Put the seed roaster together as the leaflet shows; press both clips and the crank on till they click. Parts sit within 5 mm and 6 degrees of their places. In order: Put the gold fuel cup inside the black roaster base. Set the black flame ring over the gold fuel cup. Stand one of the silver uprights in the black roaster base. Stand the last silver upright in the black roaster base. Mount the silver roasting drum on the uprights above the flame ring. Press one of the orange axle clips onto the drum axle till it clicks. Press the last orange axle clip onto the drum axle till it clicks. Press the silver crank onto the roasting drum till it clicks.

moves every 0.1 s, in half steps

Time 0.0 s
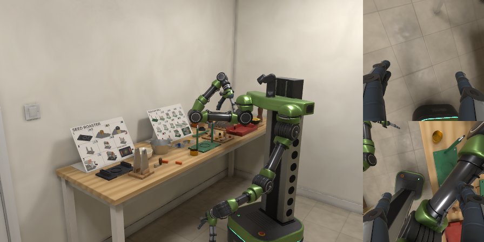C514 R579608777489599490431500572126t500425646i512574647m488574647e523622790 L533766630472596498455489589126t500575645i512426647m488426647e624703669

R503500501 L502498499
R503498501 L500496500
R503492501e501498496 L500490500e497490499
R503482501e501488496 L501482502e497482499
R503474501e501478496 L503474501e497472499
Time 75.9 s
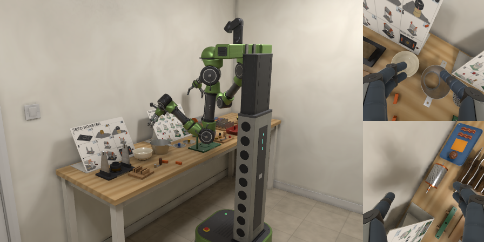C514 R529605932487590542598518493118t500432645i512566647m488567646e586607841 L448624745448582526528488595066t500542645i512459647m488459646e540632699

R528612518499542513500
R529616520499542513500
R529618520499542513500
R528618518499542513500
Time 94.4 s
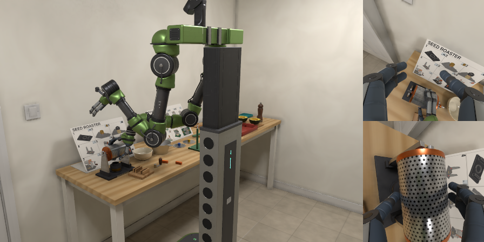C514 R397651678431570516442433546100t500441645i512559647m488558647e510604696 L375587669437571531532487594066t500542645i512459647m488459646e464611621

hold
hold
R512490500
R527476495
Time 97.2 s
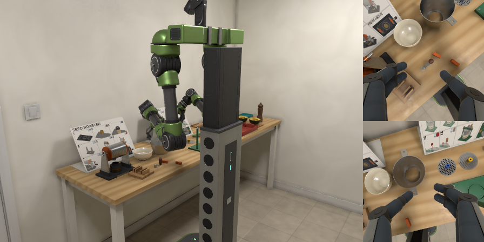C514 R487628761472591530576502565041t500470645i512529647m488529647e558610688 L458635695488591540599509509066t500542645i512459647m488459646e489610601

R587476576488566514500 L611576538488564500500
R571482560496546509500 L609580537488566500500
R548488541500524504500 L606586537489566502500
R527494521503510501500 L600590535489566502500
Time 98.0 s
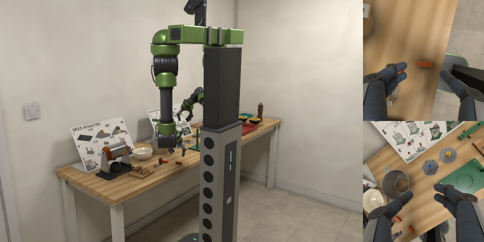C514 R501625774476591534592511537041t500470645i512529647m488529647e554610685 L492668708509595529584509446066t500542645i512459647m488459646e479612614

L517556513
hold
hold
hold
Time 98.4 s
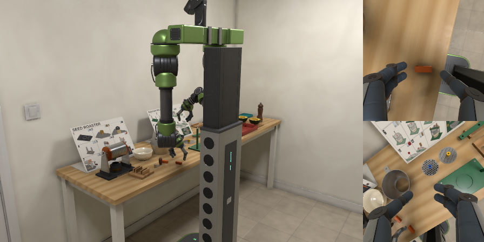C514 R501625774476591534592511537041t500470645i512529647m488529647e554610685 L494673709509595530584509446066t500542645i512459647m488459646e479612616

L502500499
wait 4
R498500497
hold
hold
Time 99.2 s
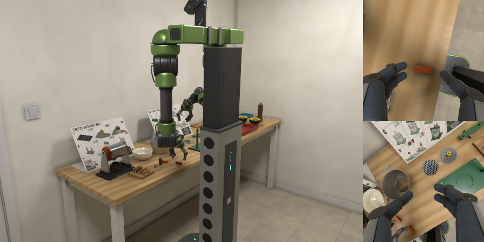C514 R501625773476591534592511537041t500470645i512529647m488529647e554610685 L494673709509595530584509446066t500542645i512459647m488459646e479612616

R501498497
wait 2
L499508498500508500500t500495500i500505500m500505500
L498516501500516500500
L499528503500520500500t500498500i500501500m500501500
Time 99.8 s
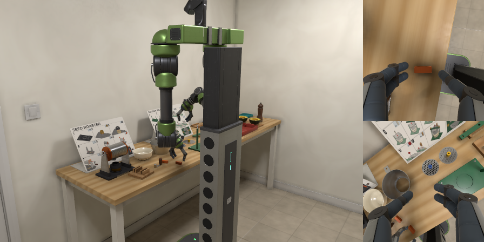C514 R501625773476591534592511537041t500470645i512529647m488529647e554610685 L494675709510595529582509443060t500539645i512462647m488462646e479612617

L501534506500518500500t500493499i500506499m500506499
L504536507t500497500i500503500m500502500
L504530507t500491498i500508499m500507499
L503518505t500502500i500499500m500499500
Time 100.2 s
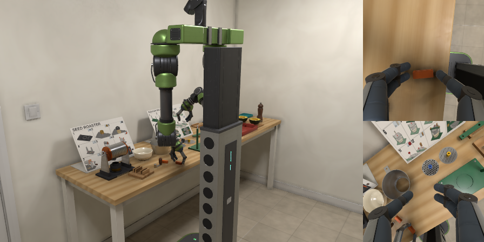C514 R501625773476591534592511537041t500470645i512529647m488529647e554610685 L494680711513595528577509437051t500534645i512466646m488465646e479612621

hold
Lm500497501
L501500497
Lt500491501i500509501m500508501
Lt500489500i500512500m500512500
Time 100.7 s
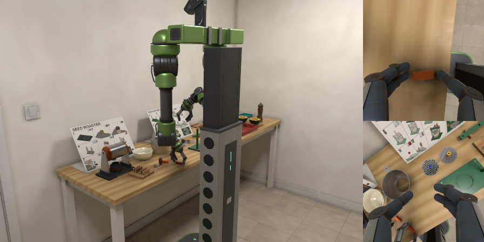C514 R501625773476591534592511537041t500470645i512529647m488529647e554610685 L494682711513595528577509437053t500535645i512466646m488465647e479612622

Lt500488500i500512500m500512500
Lt500497499i500502499m500503499
Lt500493498i500504499m500506498
Lt500487496i500507498m500512497
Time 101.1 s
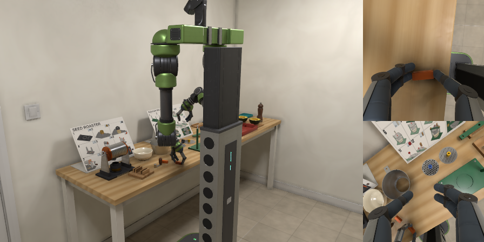C514 R501625773476591534592511537041t500470645i512529647m488529647e554610685 L494682711513595528577509437037t500528645i512475646m488471647e479612622

Lt500485495i500509497m500514496
Lt500485496i500509498m500516496
L501492497m500518495
L502480499t500488497m500520495
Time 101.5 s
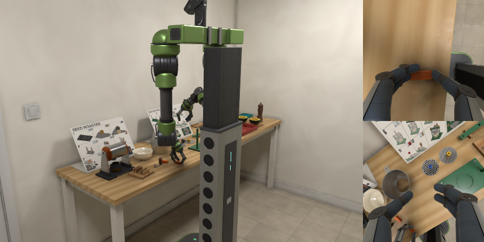C514 R501625773476591534592511537041t500470645i512529647m488529647e554610685 L494681711513595528577509437029t500523644i512485644m488469647e479612622

L502468499
L500460500
L501464497
hold
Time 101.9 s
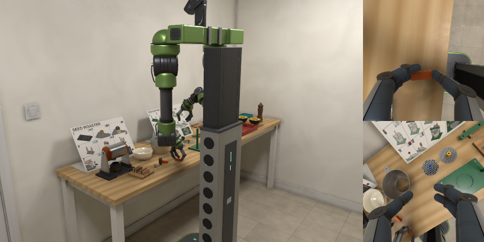C514 R501625773476591534592511537041t500470645i512529647m488529647e554610685 L494676711513595528577509437029t500524644i512486644m488469647e479612621

hold
hold
hold
L498484497499492498500
L491468493497480495500
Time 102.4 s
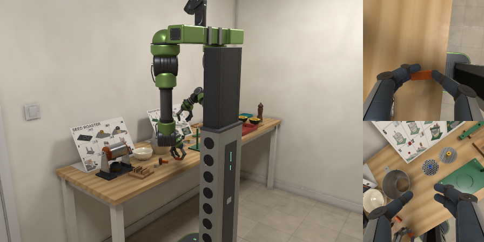C514 R501625773476591534592511537041t500470645i512529647m488529647e554610685 L494674711512595528578508438029t500524644i512486644m488469647e479612620

L473450479496458489500
L450440463494438483500
L426432446491426477500
L411428437489424474500
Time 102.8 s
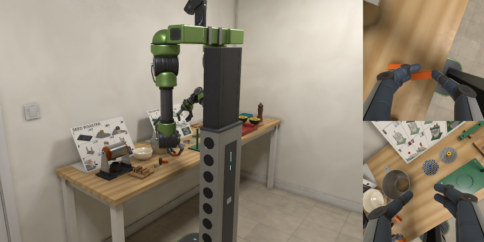C514 R501625773476591534592511537041t500470645i512529647m488529647e554610685 L487665706512595529593499464029t500524644i512486644m488469647e480612612

L401428436487426475500
L395430437486428476500
L391434442484428477500
L387438444485430479500
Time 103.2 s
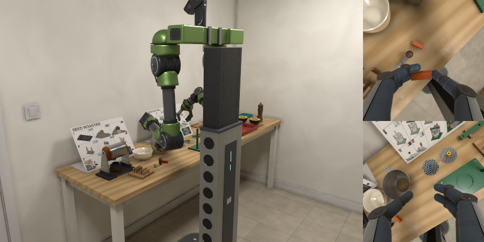C514 R501625773476591534592511537041t500470645i512529647m488529647e554610685 L469653696515595527598483507029t500524644i512486644m488469647e487611605

L385442448483430480500
L380446448481430484500
L378448452479428485500
L375452451480428486500
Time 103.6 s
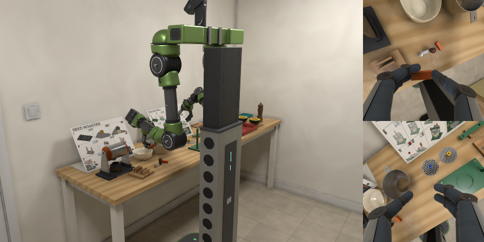C514 R501625773476591534592511537041t500470645i512529647m488529647e554610685 L449643687516596523584475548029t500524644i512486644m488469647e489611609

L374456454479428489500
L373460455479428489500
L371464456479426492500
L370468454478422495500
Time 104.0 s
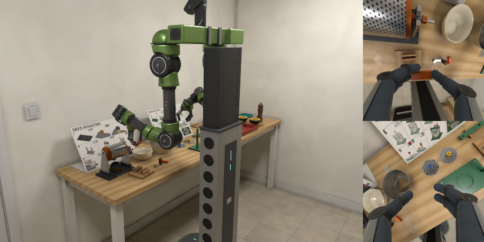C514 R501625773476591534592511537041t500470645i512529647m488529647e554610685 L428636679514597518554477581029t500524644i512486644m488469647e483612616

L369472453479420496500
L369476453479420496500
L370480450480418498500
L370484450480416498500
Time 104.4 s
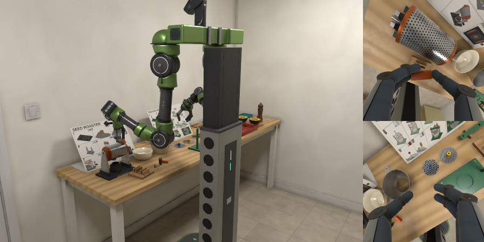C514 R501625773476591534592511537041t500470645i512529647m488529647e554610685 L406632671511599512510487599029t500524644i512486644m488469647e473612620

L375490447481412500500
L383500449483410499500
L400514453484412500500
L419528462486418499500
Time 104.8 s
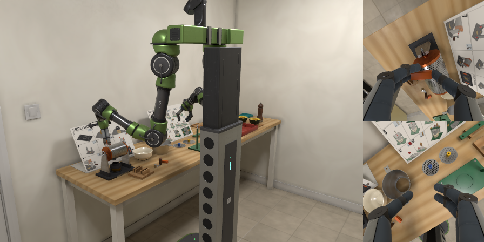C514 R501625773476591534592511537041t500470645i512529647m488529647e554610685 L385632662508599507459497591029t500524644i512486644m488469647e465611622

L451540476490440499500
L476546487493464500500
L492536495
hold
